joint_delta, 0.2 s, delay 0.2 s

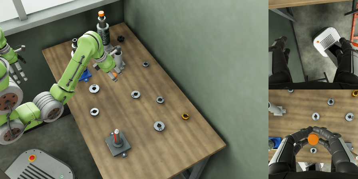R joints 17 -15 78 72 116 146 -141, 516 -349 1005, 34 -19 -92, -46 -89 1, 0, tips 19 -7 146, 18 6 146, -18 21 146, -18 -21 146. L joints -1 -56 85 89 72 -146 116, 362 140 899, 8 -21 -97, -64 -76 11, 126, tips 18 74 147, 18 -74 147, -18 -74 147, -18 74 147. Torso joints 672. Camera -156 -838 1934, 54 31 -79, 50 -87 0

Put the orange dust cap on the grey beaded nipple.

R387539548420512503472500t500503499i500497498m500496499r500503499 L500513479510503496503500 T504
